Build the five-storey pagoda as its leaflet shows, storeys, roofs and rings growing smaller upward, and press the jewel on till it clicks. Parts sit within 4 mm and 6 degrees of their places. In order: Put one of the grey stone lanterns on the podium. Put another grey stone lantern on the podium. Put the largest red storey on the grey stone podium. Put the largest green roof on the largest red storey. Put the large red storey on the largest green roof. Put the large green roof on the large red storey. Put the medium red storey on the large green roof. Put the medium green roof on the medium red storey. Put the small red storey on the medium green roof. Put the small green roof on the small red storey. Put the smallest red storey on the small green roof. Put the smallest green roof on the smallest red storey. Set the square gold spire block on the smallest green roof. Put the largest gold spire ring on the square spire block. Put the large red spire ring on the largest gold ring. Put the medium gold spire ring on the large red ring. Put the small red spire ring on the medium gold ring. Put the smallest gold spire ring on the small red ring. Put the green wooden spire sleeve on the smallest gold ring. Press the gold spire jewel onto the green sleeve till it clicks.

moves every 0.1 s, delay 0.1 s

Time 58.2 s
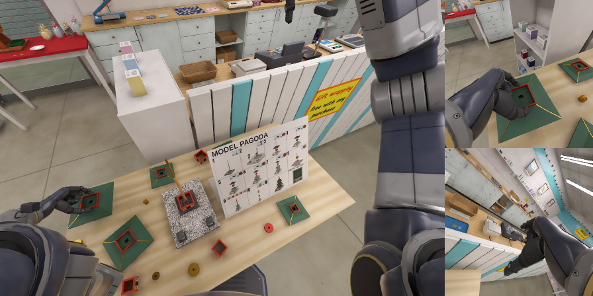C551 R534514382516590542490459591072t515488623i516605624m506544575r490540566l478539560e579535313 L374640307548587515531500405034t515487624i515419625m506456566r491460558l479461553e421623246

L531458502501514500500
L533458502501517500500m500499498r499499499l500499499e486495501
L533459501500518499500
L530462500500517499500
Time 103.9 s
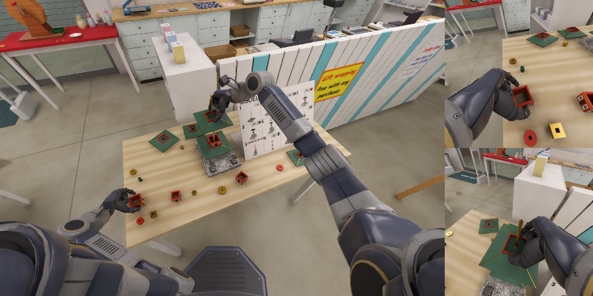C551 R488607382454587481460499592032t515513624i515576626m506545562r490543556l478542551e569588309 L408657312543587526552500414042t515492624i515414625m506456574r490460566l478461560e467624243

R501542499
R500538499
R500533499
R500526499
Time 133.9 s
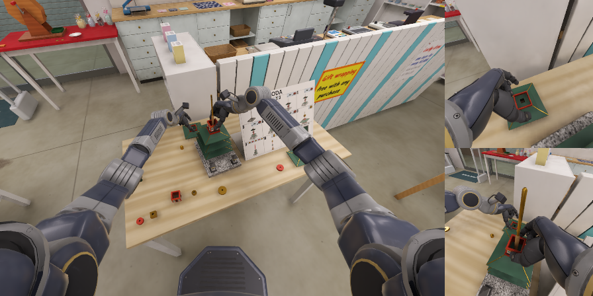C551 R489615381449584480460498592023t515520624i515571625m506545563r490543556l478541551e571593305 L455650415548586515531500405047t515495624i515411625m506457574r490460566l479461559e429596305

R501503499 L501511499t500497500i500503500
R502502499 L500508498t500492500i500508500m500500498r500500499l500500499
R503501500 L500504498t500499500i500501500m500499500r500500501l500501500
R502501500500500499500 L500502498t500501500m500499500r500500501
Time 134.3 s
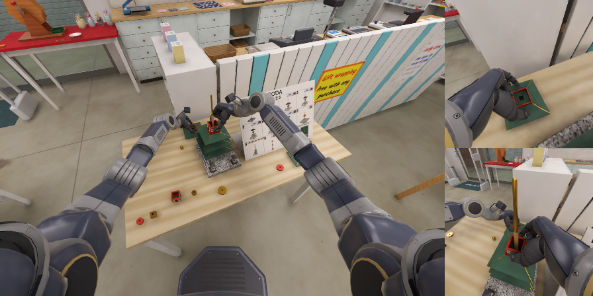C551 R489616381445581480461496592023t515520624i515571625m506545563r490543556l478541551e570594304 L455655416547587516531501405039t515490624i515416625m506457574r490460566l479461559e430596305

R500502498501500498500 Lm500500501r500500501l500500501
R498503497503500495500
R497503498504500492500
R497501498502500494500
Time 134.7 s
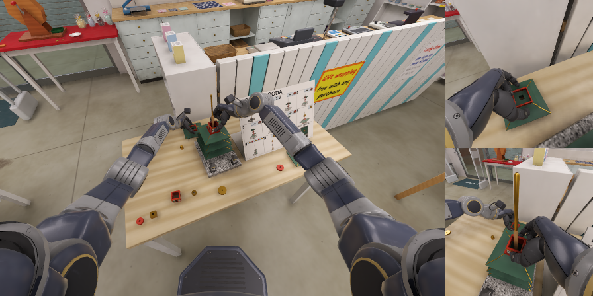C551 R489618381450585482461496592023t515520624i515571625m506545563r490543556l478541551e570593305 L455655416547587516531501405040t515491624i515415625m506456574r490460567l479461560e431596305

hold
hold
R501499499501500500500
hold
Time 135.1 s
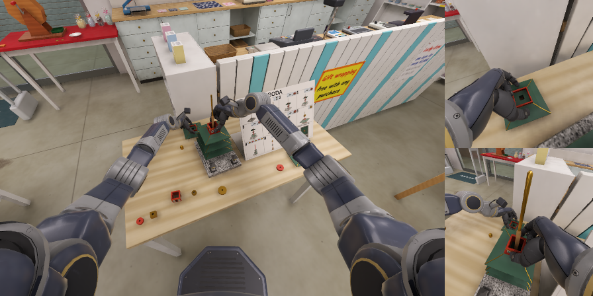C551 R488618381453587483461496592023t515520624i515571625m506545563r490543556l478541551e570593305 L455655416547587516531501405041t515491624i515415625m506456574r490460567l479461560e431596305

Rt500511498i502489498 Lt500495500i500504500
Rt500504500i501496500 Lt500487500i500512500
Rt500499500i500501500 Li500512500
Rt500498500i499502500 Lt500489500i500512500
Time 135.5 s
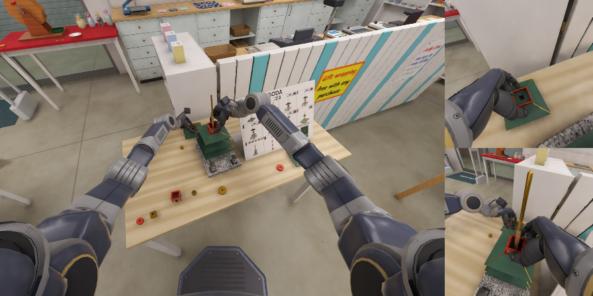C551 R488618381453587484461496592024t515519624i515572626m506545563r490543556l478541551e570593305 L455655416547587516531501405027t515482624i515424625m506456574r490460567l479461560e431596305

R500500499t500497500i499503500 Lt500492500i500505500
Rt500496500i500504500 Lt500502500i500502500
Rt500489500i500512500m500499505r500498504l500500503 Lt501497499i501507499m500500499r500500498l500500499
Rt500489500i501513500m500500506l500499503 Lt500491498i501512497m500500497r500500497l501500497
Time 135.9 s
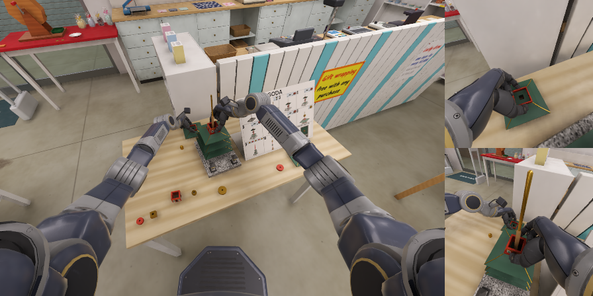C551 R488618381453587484461496592032t515514624i515578626m506545564r490543556l478541551e570593305 L455655416547587516531501405026t515482625i515426626m506456574r490460566l479461560e431596306

Ri500510500m500500506r500498507l501498506 Lt501487498i502514497
Rm500500506r500500504l500499504 Li501514497m500500497r500500497
Rm500499505r500500503l500500503 Lt501485497i501514497m500500497r500500497l501500497
Rm500499504r500500502l500500502 Li501515497m500500497
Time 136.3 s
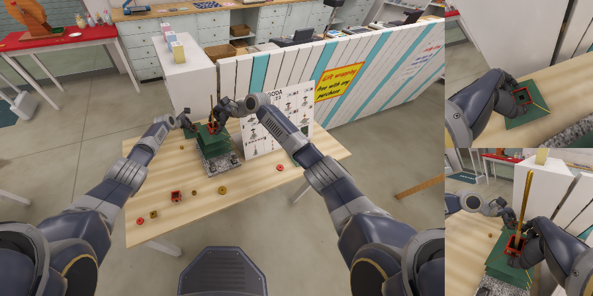C551 R488618381453587484461496592045t515506624i515587626m506544572r490541563l478540557e570593305 L455655416547587516532501405024t515481624i516428625m506456570r490460563l479461557e431596306

R501498499r500500502 Lm500500497r500500497
R504492500m500500501r500500502 L500496497m500500497r500500497l500500498
R509485500r500500502l500500501 L501491497
R518481497 L502481498t500490498i501511498m500500497r500499497l500500498
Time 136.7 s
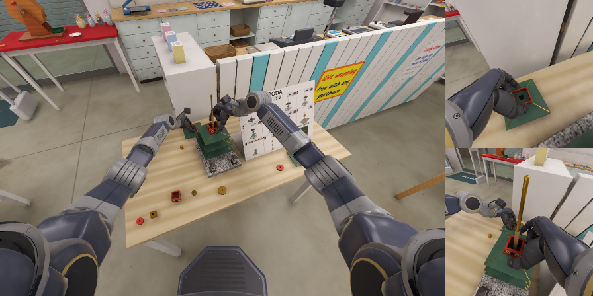C551 R490615381453587484461496592045t515506624i515587626m506544574r490541565l478540558e571592305 L455654415547587516532500405024t515480624i515428625m506456567r490460559l479461554e430596305

R527479493r500499501e519494497 L503472496t500493499i501507499m500500497l500499498
R537484484l501499501 L505462492m500499498l500499499
R545492478 L509454488i501508499r499498500l500499500e484499495
R549500477499500500500 L511450486l500499500e485496496
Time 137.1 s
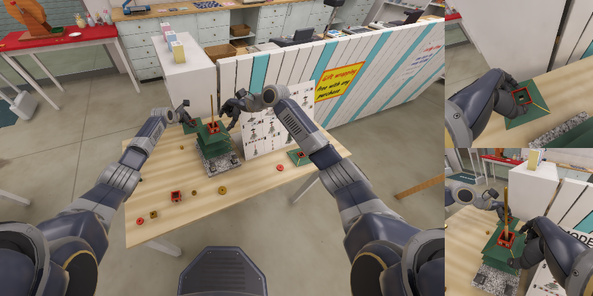C551 R503609377453587484461496592045t515506624i515587626m506544574r490540566l479539559e579592302 L457641413547587516532501405024t515481624i515427626m506456564r490459557l479460552e426597302

R550507479 L512449485t501491498i501510498r499498499e489495499
R550514483 L512448485499499499500t501489498i501511498m500500499r500499499l500499499e492494501
R550519488 L512448485t501487498i501512497e494491504
R549522493 L512448485500499500500t501486498i501514497r500500499e496488507
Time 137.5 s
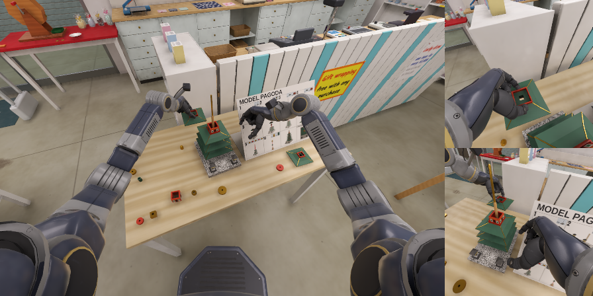C551 R527614369453587484461496592045t515506624i515587626m506544574r490540566l479539560e591600287 L462617406547587517533500406024t515481624i515428625m506455563r490457557l478459552e419595302

R549525496499501500500 L512448485500498500500t501484498i502515497e497486509
R548526499499502499500 L512449485t501484497e499483511
R547526500499502499500 L513449485499499500500e501480513
R547526501499502499500 L513448486500498500500t501485497r500499499e502477515
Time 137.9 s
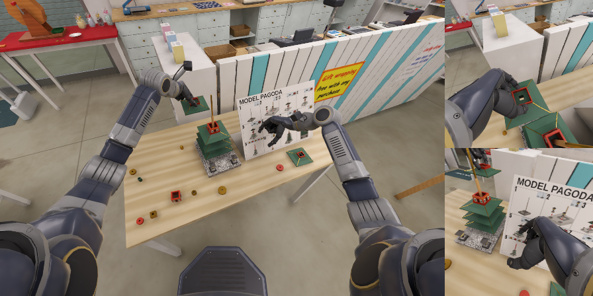C551 R549626369453587484463497593045t515506624i515587626m506544574r490540566l479539560e595603279 L467595400546587518536501407024t515480624i516428626m506455563r490457556l478458551e418589305

R548526502499503500500 L513448486500498500500e504476515
R549523502499503500500 L513450488e507473516
R550521502499503499500 L514455489499499499500t501490498i501511498e508473515
R550519501 L516464487500498500500t501491498i501510498e508478512
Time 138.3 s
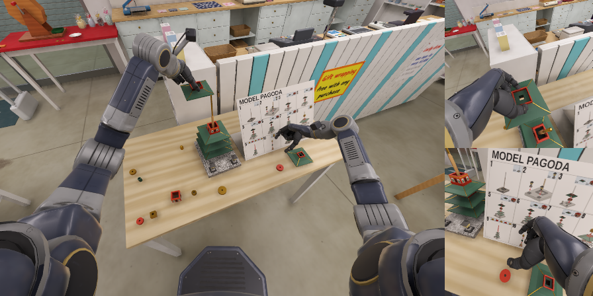C551 R570637370452586484467499594045t515506624i515587626m506544574r490540566l479539560e597602278 L473574395546587519539500408024t515480624i516428626m506455563r490457556l478458551e420578312

R550516501499502499500 L518473483t501494499i500507499r500500501
R545513500 L521484477500499500500m500500501r500501501
R538510500500501499500 L523493473l501500501
R528510499500501499500 L520500474m500500502r500501501
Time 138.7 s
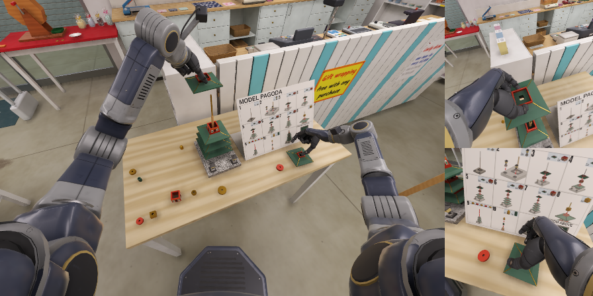C551 R591643371452586484469500595045t515506624i515587626m506544574r490540566l479539560e599596282 L483566386545587521541501409025t515481624i515427626m506455564r490458557l478458551e423574314

R517511499 L514503479t500493499
R508510499 L507506488
R502507499 L502507495
R499504499
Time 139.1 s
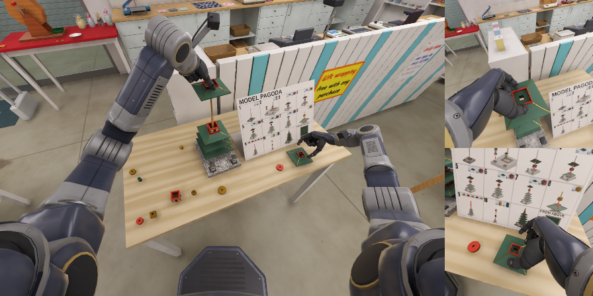C551 R596648371452586484469500595045t515506624i515587626m506544574r490540566l479539560e599593286 L487568381545587521540501409025t515481624i515427626m506455565r490458558l479458552e425577314

hold
hold
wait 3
R498498499 L498500499
hold
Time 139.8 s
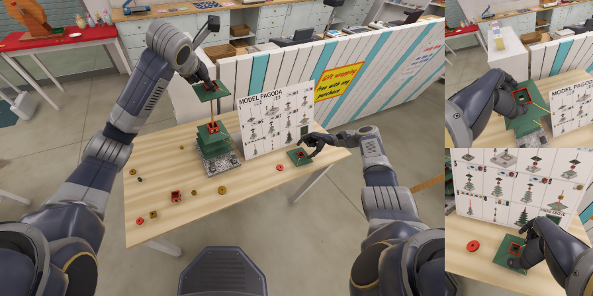C551 R596648371452587485470500595045t515506624i515587626m506544574r490540566l479539560e599593286 L487568381545587520540501408025t515481624i515427626m506455565r490458558l479458552e425577314

L498500499
hold
hold
L499504499
L499509499501500501500
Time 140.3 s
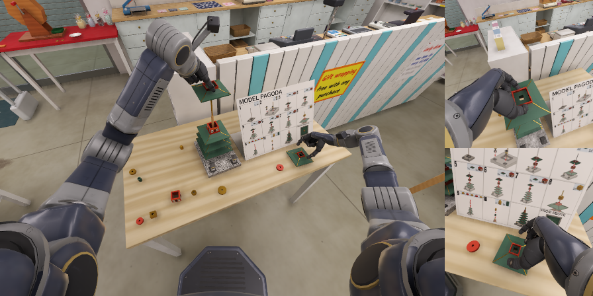C551 R595648371452587484470500595045t515506624i515587626m506544574r490540566l479539560e599594285 L487569381545587520540501408025t515481624i515427626m506455565r490458558l479458552e425578313

L499511499
L499511499e497506496
L499514499e496507495
L499517498
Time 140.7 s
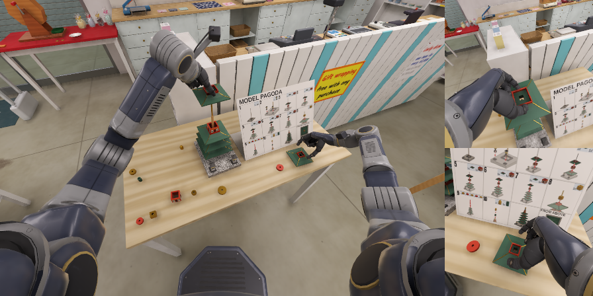C551 R595648371452587484470500595045t515506624i515587626m506544574r490540566l479539560e599593286 L487574381544587521540502409025t515481624i515427626m506455565r490458558l479458552e423581312

L499525498
L499532499
L499537499
L499539499e496522485
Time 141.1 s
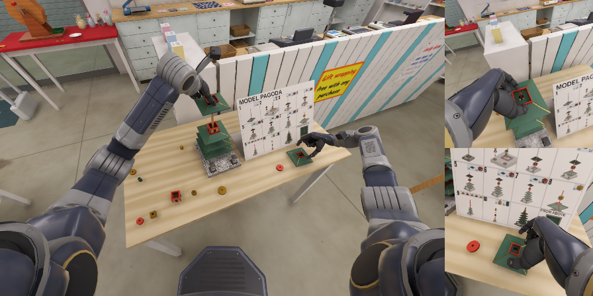C551 R595649371452587484470500595045t515506624i515587626m506544574r490540566l479539560e599594286 L487587381544587521540502408025t515481624i515427626m506455565r490458558l479458552e423591306

L499537499e496519485
L498533499e498518486
L498527498e500514489
L499521498
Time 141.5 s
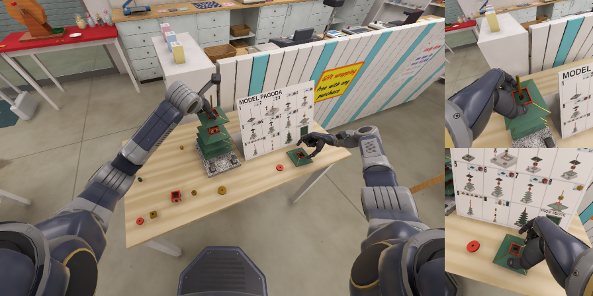C551 R595648371452587485470500595045t515506624i515587626m506544574r490540566l479539560e599594286 L487603381544587521540502408025t515481624i515427626m506455565r490458558l479458552e421598300

L499514499
L499510499
L499507499
L499505499
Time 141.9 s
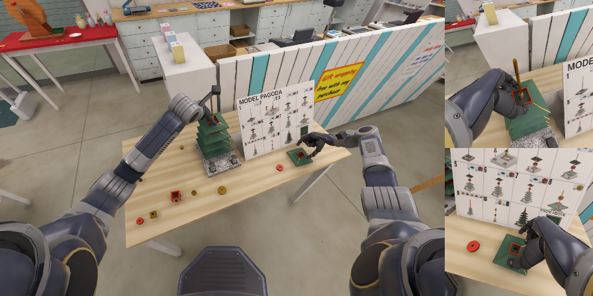C551 R596648371452587485470500595045t515506624i515587626m506544574r490540566l479539560e599593286 L487609381544587521540501408025t515481624i515427626m506455565r490458558l479458552e422601298

L499503499
L499503499
hold
hold
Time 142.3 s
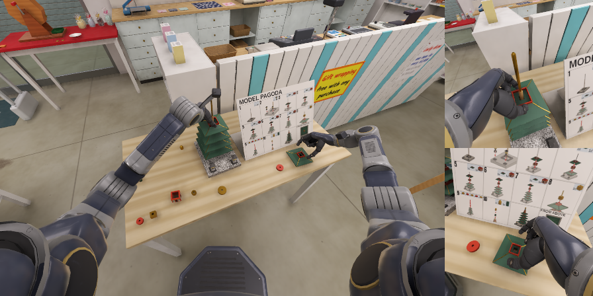C551 R595648371452587485470500595045t515506624i515587626m506544574r490540566l479539560e599593286 L487611381544587521540502408025t515481624i515427626m506455565r490458558l479458552e422602297

Lt500494499i501506499
Lt500498500i500502500
Lt500501500i500499500
Lt500502500i500498500
Lt500503500i500497500
Lt500504500i500496500
Lt500511500i500488500m500501504r500502503l500501502
Lt500511500i500487500m500500506r500503504l501503503
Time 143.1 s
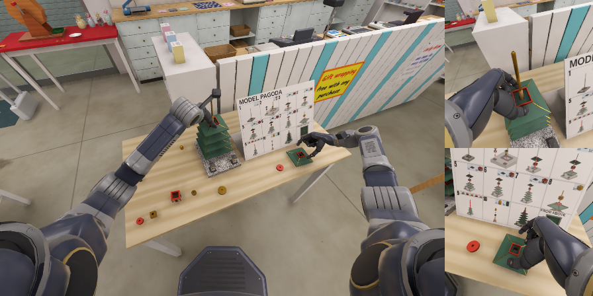C551 R596648371452587484470500595045t515506624i515587626m506544574r490540566l479539560e599593286 L487611381544587521540502408033t515487624i515421626m506456566r490458558l479459552e422602297

Lm500501507r500501506l500502505
Lm500500505l500501504
L499498499r500499503
L496493497m500500502r500500502l500500502
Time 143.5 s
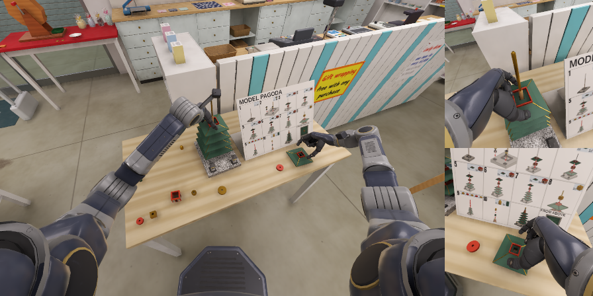C551 R595648371452587485470500595045t515506624i515587626m506544574r490540566l479539560e599593286 L487611381544587521540502409047t515495624i515411626m506456573r490460564l479461558e422602297

L492486494r500500502
L487483490500503500500l500500502
L483485485500507500500
L480493478500512499500e479504483
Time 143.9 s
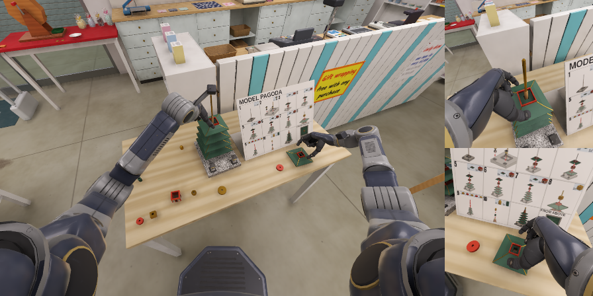C551 R595648371452587484470500595045t515506624i515587626m506544574r490540566l479539560e599593286 L483605378545587520537502407047t515495624i515411626m506456574r490460566l478461559e419601297

L480502473500515499500
L482508473500517500500
L484511474499518500500
L485511476499519500500
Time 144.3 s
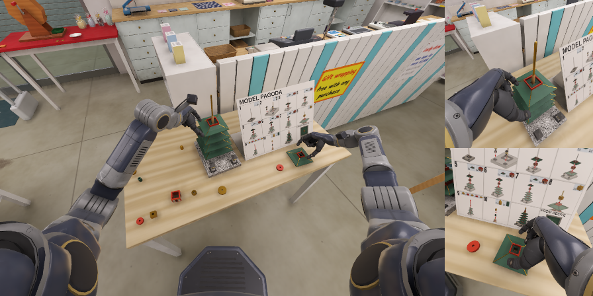C551 R596648371452587485470500595045t515506624i515587626m506544574r490540566l479539560e599593286 L474608365549587507512501401047t515495624i515411626m506456574r490460566l478461560e410607284

L487511477500519500500
L488512479500519500500
L488512480500519500500
L488512480500518500500
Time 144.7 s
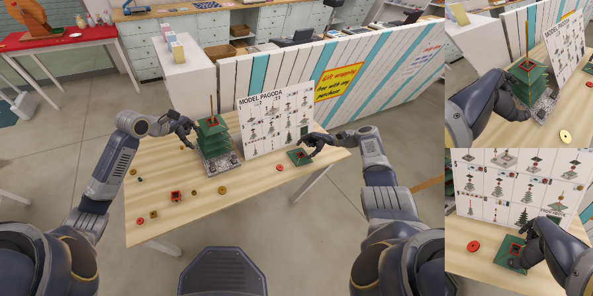C551 R596648371452587485470500595045t515506624i515587626m506544574r490540566l479539560e599593286 L469613355549587493483501401047t515495624i515411626m506456574r490460566l478461560e407610274

L489512481499518500500e493500489
L489512482499519500500e492498493
L489513482500519500500e494499494
L490514481500519500500
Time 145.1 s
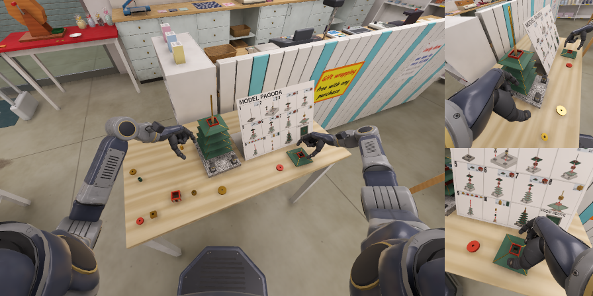C551 R596648371452587485470500595045t515506624i515587626m506544574r490540566l479539560e599593286 L464618347545587479456501410047t515495624i515411626m506456574r490460566l478461560e404610270

L490513482500518500500
L491513482500518500500
L491514482499519500500
L490515482499519500500
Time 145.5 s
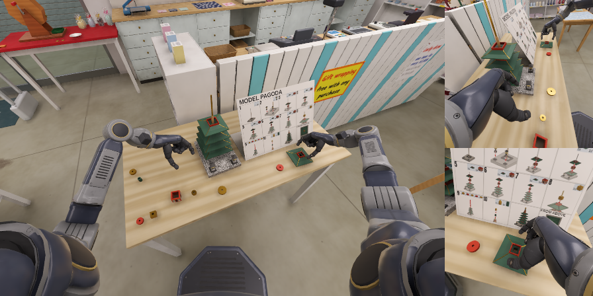C551 R596648371453587485470500595045t515506624i515587626m506544574r490540566l479539560e599593286 L460625339537587467433501426047t515495624i515411626m506456574r490460566l478461560e403610268

L490516482500518500500
L490517481500518500500
L490518480500519501500
L490519479500519501500
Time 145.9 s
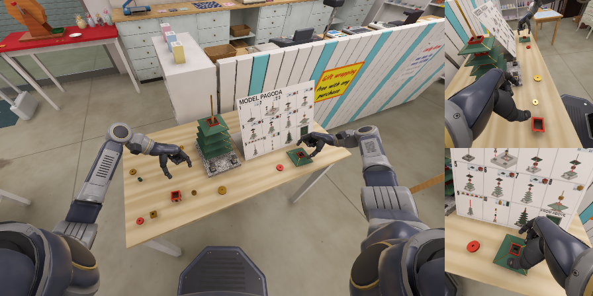C551 R596648371453587485470500595045t515506624i515587626m506544574r490540566l479539560e599593286 L455632330526587458415500448047t515495624i515411626m506456574r490460566l478461560e403610268

L490520478500518500500e496497499
L490520479500516500500
L490520481500514500500
L492520484499511500500
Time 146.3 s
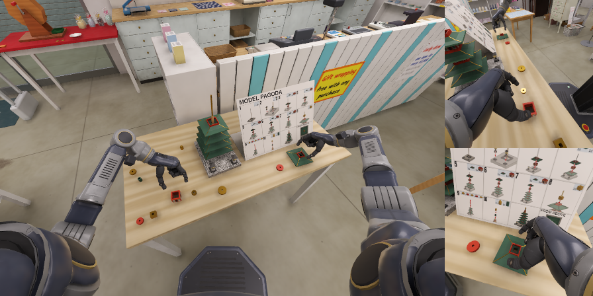C551 R596648371453587485470500595045t515506624i515587626m506544574r490540566l479539560e599593286 L451642321515587453405501470047t515495624i515411626m506456574r490460566l478461560e402610266

L495519489500508501500
L497514494500505501500
L499509497
L500504499
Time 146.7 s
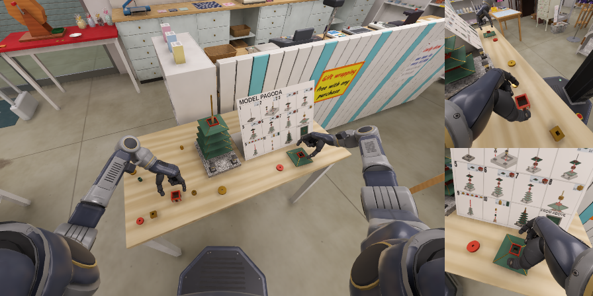C551 R596648371453587484470500595045t515506624i515587626m506544574r490540566l479539560e599593286 L449648318511586451402500478047t515495624i515411626m506456574r490460566l478461560e403611266

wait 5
L500500499
hold
hold
L500507499501499499500t500496500i500502500
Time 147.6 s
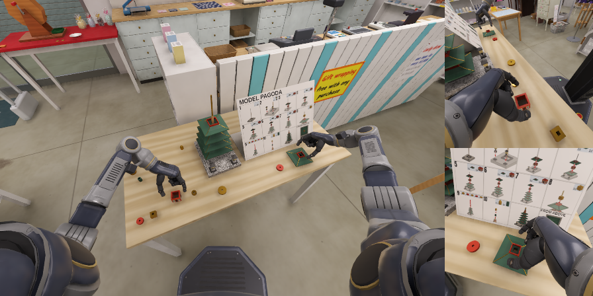C551 R596648371453587485470500595045t515506624i515587626m506544574r490540566l479539560e599593286 L449648318511587451402500478047t515495624i515411626m506456574r490460566l478461560e403611266

L500515499501498499500t500495500i500503500
L500517498500498500500t500495500
L499515499t500496500i500503500
L500511499t500497500i500503500
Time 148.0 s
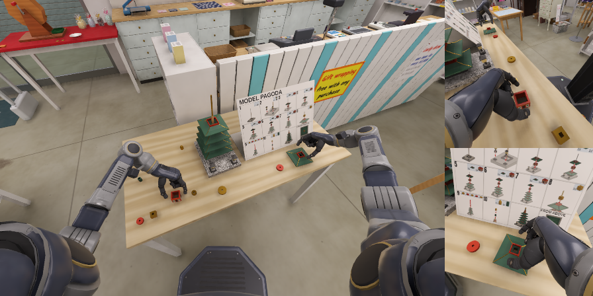C551 R596648371453587485470500595045t515506624i515587626m506544574r490540566l479539560e599593286 L449655318512587452403500476040t515490624i515414626m506456574r490460566l478461560e405613264

L500507499i500503500
L500503499i500503500
L499501499t500498500
Lt500493500i500507500m500500498r500500498l501500498
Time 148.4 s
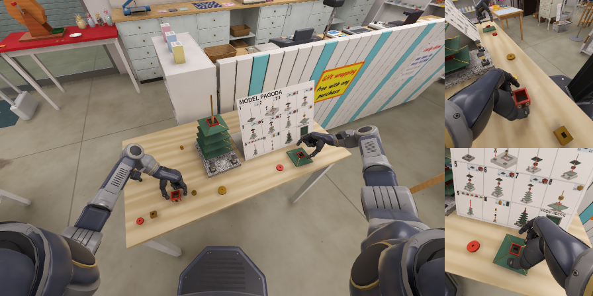C551 R596648371453587485470500595045t515506624i515587626m506544574r490540566l479539560e599593286 L449657318512587452403500476036t515488624i515418626m506456574r490460566l478461560e406613264

Lt500498500i500502500m499500500r500501500l501500500
Lt500499500i500502500m500500501r500500501
Lt500493500i500508500m500500501r500500501l500500501
Lt500489500i500512500
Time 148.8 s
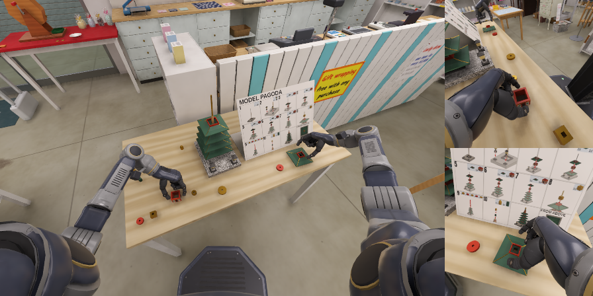C551 R596648371453587485470500595045t515506624i515587626m506544574r490540566l479539560e599593286 L449657318512587452403500476032t515485624i515421626m506457574r490460566l479461560e406613264

Lt500489500i500513500
Lt500491500
Lt500499499i500505498
Lt501493498i502511497m500500498r500500498l500500498
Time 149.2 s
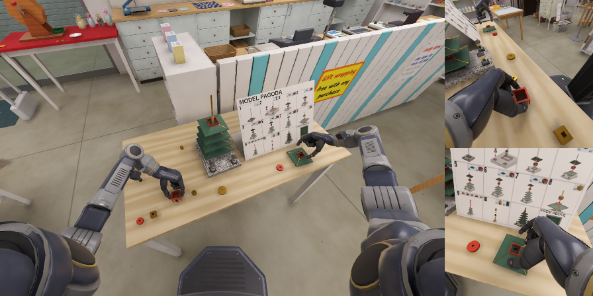C551 R596648371453587485470500595045t515506624i515587626m506544574r490540566l479539560e599593286 L449657318512587452403500476019t515477625i515430626m506457574r490460566l479461560e405613264

Lt501488496i502516495m500500497r500500497
L500499499t501485496i502514496m500500497l501500497
L500495499t501484497m500500497r500500497l501499497
L500490500i502514497m500500497r500500497
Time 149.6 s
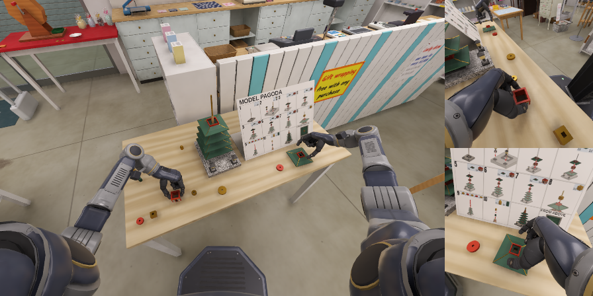C551 R596648371453587484470500595045t515506624i515587626m506544574r490540566l479539560e599593286 L449657318512587452403500476019t515478624i515432625m506456571r490460563l479461557e405613264

L501481503500498500500m500500497l500500498
L502473507500495500500m500500497r500500497l500500498e493494505
L504465515500490500500e492492508
L507460523500485500500i502515496m500500497r500499497l500499498e494492511
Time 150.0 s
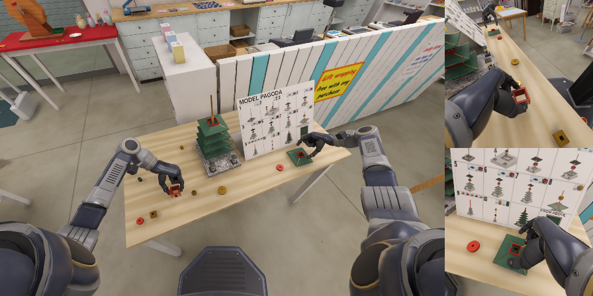C551 R596648371453587484470500595045t515506624i515587626m506544574r490540566l479539560e599593286 L450645322516587453405500468018t515477624i515431626m506456567r490460559l479460554e403611266

L508460526500482499500e496492511
L508462525500481499500m500500497r500499498l500499498e496493510
L507465523500481500500
L507468522500481500500
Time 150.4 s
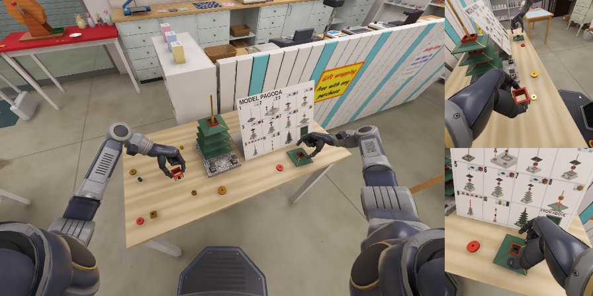C551 R596648371453587485470500595045t515506624i515587626m506544574r490540566l479539560e599593286 L455629334528587459418500443018t515477624i515432626m506456564r490459557l478459552e401608270

L507469521500481500500m500499499r499499499l500499499
L507470520500481500500
L507472520500481499500
L507472519501481499500
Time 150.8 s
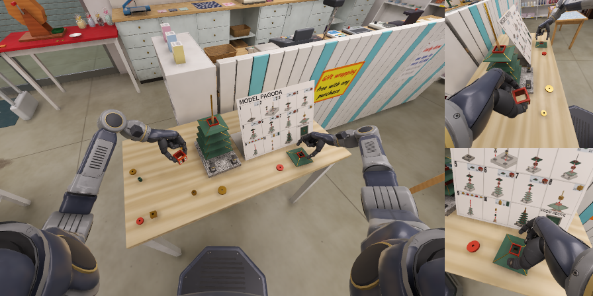C551 R596648371453587485470500595045t515506624i515587626m506544574r490540566l479539560e599593286 L458615344539587469438500422019t515477624i515432626m506455563r490458556l478458551e400605274

L507473518500481500500e496491510
L508473518500481500500e495488512
L508473518500481500500
L508473519500481500500
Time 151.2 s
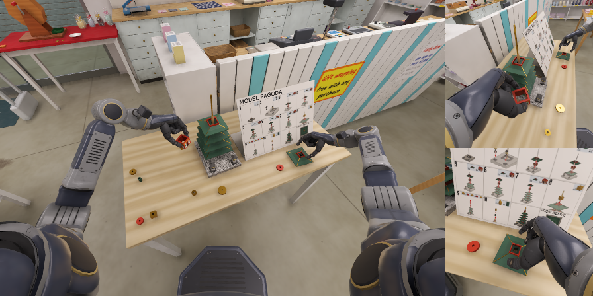C551 R596648371453587485470500595045t515506624i515587626m506544574r490540566l479539560e599593286 L462604353546587481463500407019t515477624i515432626m506455563r490458556l478458551e399601279

L509473519500481500500
L510472518500481500500
L511471518500481500500
L512471519501481500500
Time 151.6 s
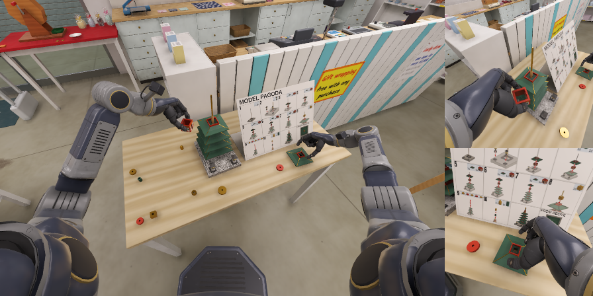C551 R596648371453587484470500595045t515506624i515587626m506544574r490540566l479539560e599593286 L467592362549587495491499400019t515477624i515432626m506455563r490458556l478458551e399594288

L514471520501481500500
L516470520500481499500
L519469520500481499500e515468532
L521470520500482500500
